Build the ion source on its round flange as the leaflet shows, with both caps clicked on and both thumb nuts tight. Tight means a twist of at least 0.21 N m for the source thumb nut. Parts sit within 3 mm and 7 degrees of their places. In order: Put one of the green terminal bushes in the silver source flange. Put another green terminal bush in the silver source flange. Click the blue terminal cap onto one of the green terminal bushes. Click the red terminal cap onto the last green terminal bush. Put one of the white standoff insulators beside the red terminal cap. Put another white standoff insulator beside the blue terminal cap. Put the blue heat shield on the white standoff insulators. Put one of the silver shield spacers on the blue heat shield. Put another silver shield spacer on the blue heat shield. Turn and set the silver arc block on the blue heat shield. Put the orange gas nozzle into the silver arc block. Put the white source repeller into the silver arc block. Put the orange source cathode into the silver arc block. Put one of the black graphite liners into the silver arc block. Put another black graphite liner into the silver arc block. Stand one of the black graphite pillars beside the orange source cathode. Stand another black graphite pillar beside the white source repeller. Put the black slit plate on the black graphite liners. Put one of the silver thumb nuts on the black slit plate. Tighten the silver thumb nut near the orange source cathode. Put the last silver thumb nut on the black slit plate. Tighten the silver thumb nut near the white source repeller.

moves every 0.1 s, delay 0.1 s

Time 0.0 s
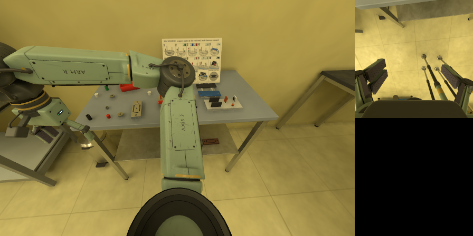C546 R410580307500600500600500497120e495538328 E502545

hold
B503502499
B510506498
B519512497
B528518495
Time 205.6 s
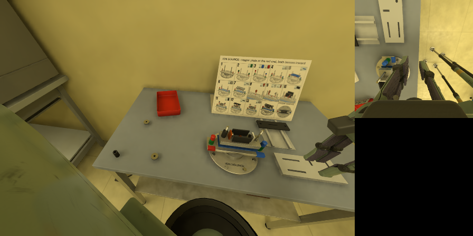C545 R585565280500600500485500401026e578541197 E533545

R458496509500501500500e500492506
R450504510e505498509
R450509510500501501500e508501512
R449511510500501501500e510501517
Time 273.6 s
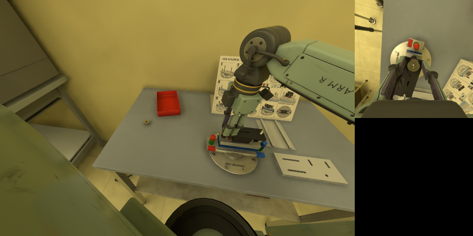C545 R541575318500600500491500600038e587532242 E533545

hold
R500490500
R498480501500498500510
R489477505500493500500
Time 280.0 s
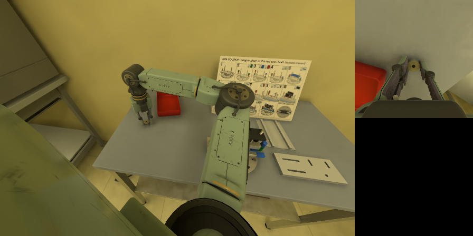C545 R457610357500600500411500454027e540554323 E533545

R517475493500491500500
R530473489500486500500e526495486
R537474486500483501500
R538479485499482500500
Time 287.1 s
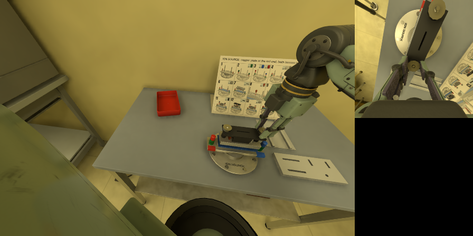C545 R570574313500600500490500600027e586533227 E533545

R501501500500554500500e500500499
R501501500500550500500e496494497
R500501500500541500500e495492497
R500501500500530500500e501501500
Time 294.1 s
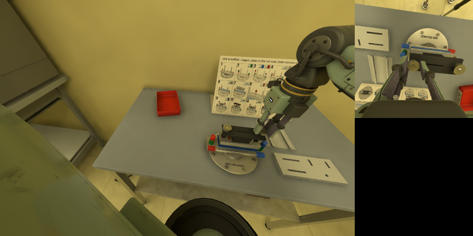C545 R570574313500600500401500514027e586533226 E533545

R500500500500551501500e500499500
R500501500500551501500e500500500
R500501500500552500500e501503502
R500500500500552500500e499499500
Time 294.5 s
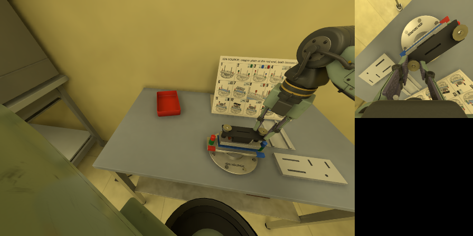C545 R570574313500600500440500580027e586533226 E533545

R500500500500551500500e500499500
R501500500500552500500e502503502
R501500500500552501500e500500500
R500500500500551501500e499499500
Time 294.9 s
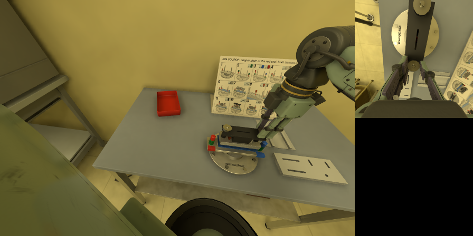C545 R570574313500600500512500599027e586533226 E533545

R500500500499551500500e496493498
R500500500499541500500e496493499
R500500500500529500500e501502500
R500500500500516500500
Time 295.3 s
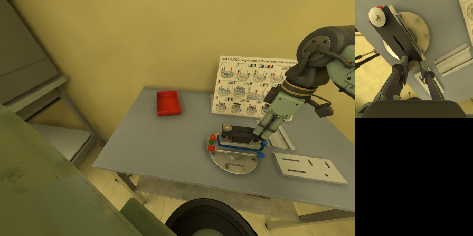C545 R570574313500600500571500570027e585531226 E533545

hold
hold
R500500500500500500510
hold
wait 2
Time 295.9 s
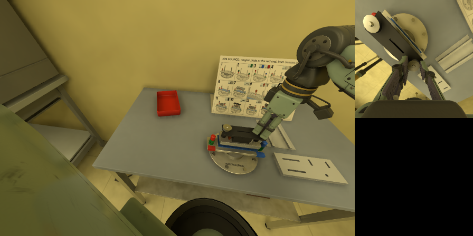C545 R570574313500600500578500563027e585532226 E533545

hold
hold
hold
hold
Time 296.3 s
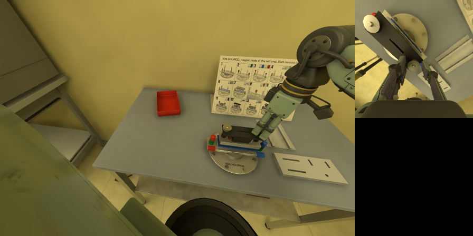C545 R570574313500600500578500563038e585532226 E533545

R500500500500498500500
R500500500500489500500e505509503
R500500500500477500500
R500500500500464500500
R500500500500454500500
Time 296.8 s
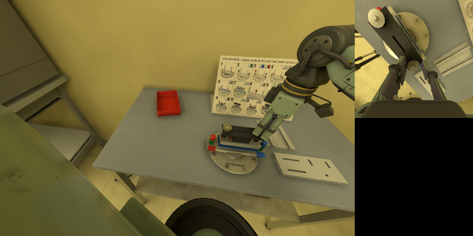C545 R570574313500600500565500576037e587535227 E533545

R499501500500450500500e508516507
R500501500500450500500e505510505
R500500500500449500500e501501501
R499500500500449500500e498495498
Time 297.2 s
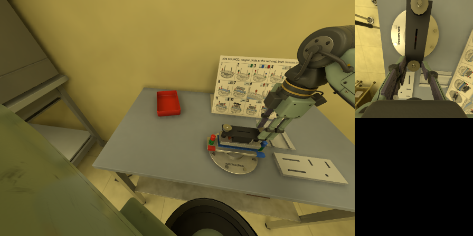C545 R570574313500600500498500600037e591542230 E533545

R499500500500447500500e499498500
R500500500500449500500e499498499
R500500500501448500500e500501500
R500500499501448500500e500501500
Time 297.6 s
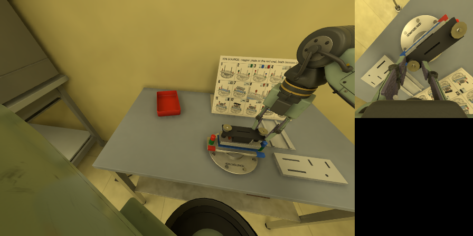C545 R570574313500600500429500570037e590541230 E533545

R500500500500448500500e500500500
R500500500500448499500e501502501
R500500500500449500500e500500500
R500500499500448500500e501501500
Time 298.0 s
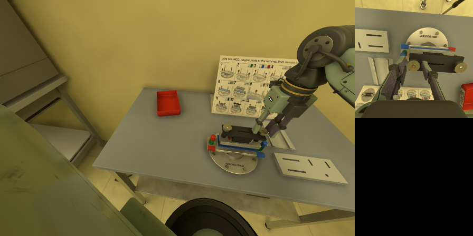C545 R570574313500600500400500500037e590542230 E533545

R500500499500448500500e500500499
R500500500501448500500e498496497
R500500500500448500500e499498499
R500499500500449500500e501501500
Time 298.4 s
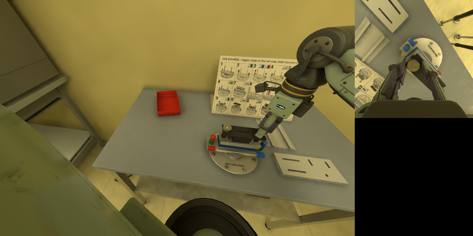C545 R570574313500600500430500429037e590541229 E533545

R501500500500448500500e500500500
R501500500500448500500e501503500
R500500500500449500500e500500499
R500500500500448500500e501501500
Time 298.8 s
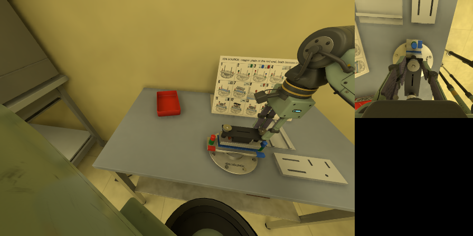C545 R570574313500600500499500400037e590542230 E533545

R500500500500448500500e500500500
R500500500501448500500e498496498
R501500500501449500500e501503500
R500500500500449500500e501501501
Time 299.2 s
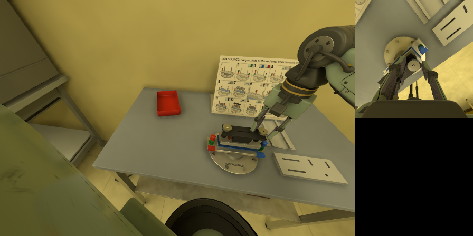C545 R570574313500600500569500428037e590541229 E533545

R500501501500459500500e500500502
R500500500500470499500
R500500500500484500500
hold
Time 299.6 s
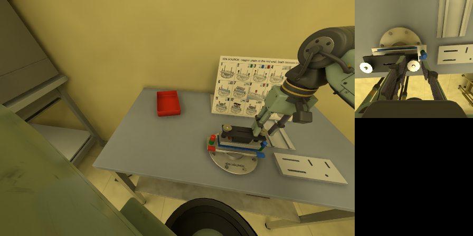C545 R570574313500600500598500482037e591543230 E533545

hold
hold
R500500500500500499486
hold
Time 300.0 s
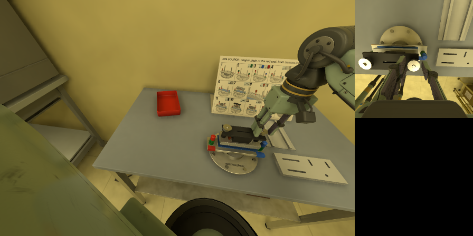C545 R570574313500600500599500487037e591544231 E533545

hold
hold
hold
hold
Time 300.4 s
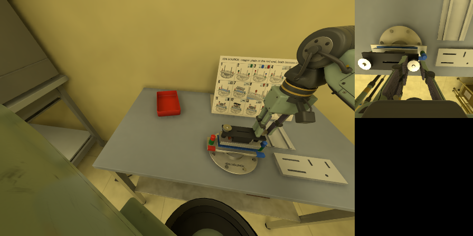C545 R570574313500600500599500487028e591543231 E533545

R500500500500506500495
R500500500500517500500
R500500500500530500500
R500500500500542501500
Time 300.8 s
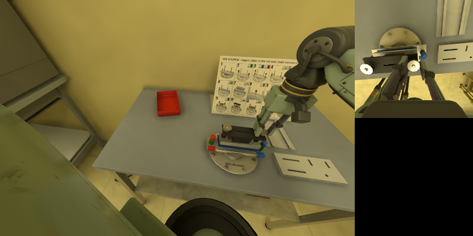C545 R570574313500600500595500470027e591542230 E533545

R500500499500549500500e486474488
R500500499500550500500e491483492
R500500500500551500500e495492496
R500500500500552500500e499498499
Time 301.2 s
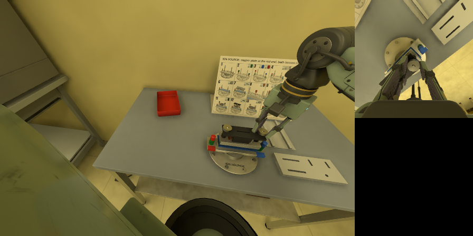C545 R570575313500600500551500414027e587534226 E533545

R499500500500553500500e499499499
R499500500500552500500e499498500
R500500500500551500500e501502501
R500500500500552500500e501501500
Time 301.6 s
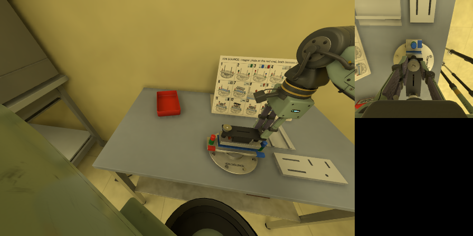C545 R570574313500600500475500403027e586533226 E533545

R500500500500552501500e500500500
R500500500500553501500e501501501
R500500500500552500500e500500501
R500500500499551500500e499498501
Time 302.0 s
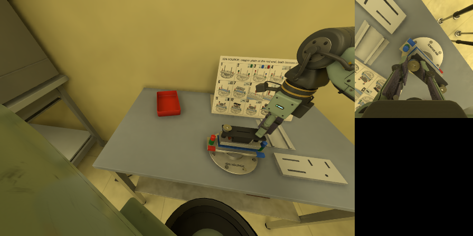C545 R570575313500600500414500449027e586533226 E533545

R500500500499552500500e500500502
R500500500500553500500e500500501
R500500500500552500500e500500500
R500500500500551500500e501502501
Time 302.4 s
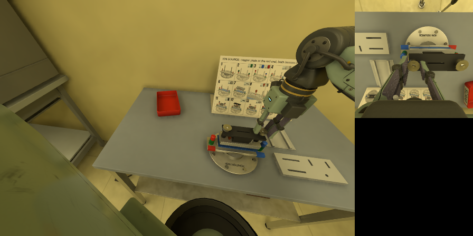C545 R570575313500600500403500525027e586533226 E533545

R500500500500551500500e500500500
R500500500500552500500e499498500
R500500500500553501500e501501501
R500500500500552501500e501502501
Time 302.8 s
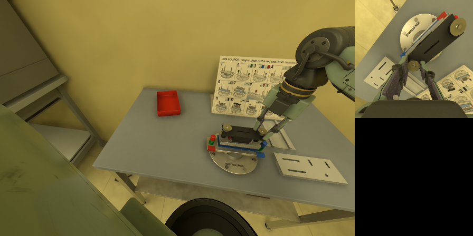C545 R570575313500600500449500586027e586533226 E533545

R500500500500551500500e499499500
R500500500500551500500e501502501
R500500500500552500500e500500500
R501500500500552500500e498497499
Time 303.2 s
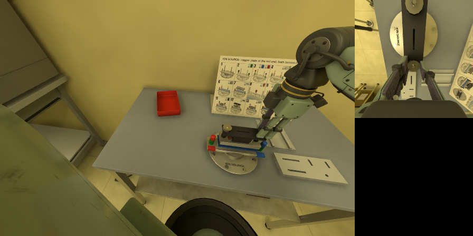C545 R570575313500600500524500597027e586533226 E533545

R500500500500546501500
R500500500500536501500e498497499
R500500500500523500500e504506502
hold
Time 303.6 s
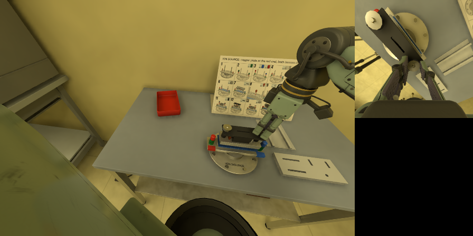C545 R570575313500600500576500565027e585531226 E533545

R500500500500502500500
hold
hold
R500500500500500500510
hold
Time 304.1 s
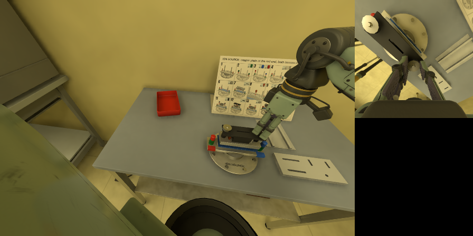C545 R570575313500600500579500562027e586533226 E533545

hold
hold
R500499500500494500500
R500500500500483500500
